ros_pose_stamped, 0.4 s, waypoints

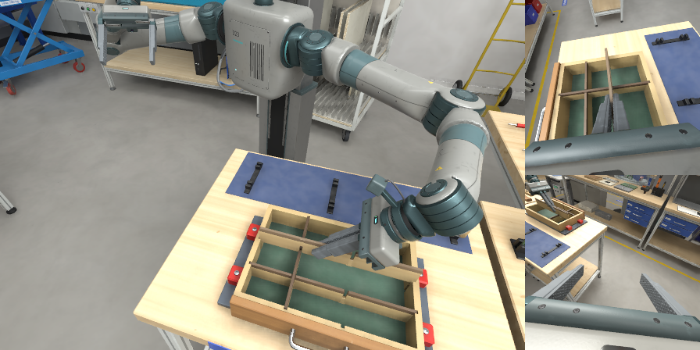R 490 -152 1150, 54 58 -61, 74 -67 2, 128. L 539 590 964, 26 -58 -77, -91 -40 0, 5. Base. Camera 880 716 1495, -56 -47 -68, -66 75 2
right_pose: {position: {x: 0.4901, y: -0.1521, z: 1.1501}, orientation: {x: -0.816, y: -0.371, z: -0.409, w: 0.171}}
right_gripper: {position: 0.1280}
left_pose: {position: {x: 0.5386, y: 0.5899, z: 0.9639}, orientation: {x: 0.788, y: -0.514, z: 0.284, w: 0.185}}
left_gripper: {position: 0.0053}
base: {forward: 0.0000, left: 0.0000, turn_left: 0.000}

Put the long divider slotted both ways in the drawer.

right_pose: {position: {x: 0.4903, y: -0.1519, z: 1.1502}, orientation: {x: -0.816, y: -0.371, z: -0.409, w: 0.171}}
left_pose: {position: {x: 0.5390, y: 0.5893, z: 0.9502}, orientation: {x: 0.785, y: -0.516, z: 0.286, w: 0.188}}
left_gripper: {position: 0.0000}
base: {forward: -0.0002, left: -0.0001, turn_left: 0.000}
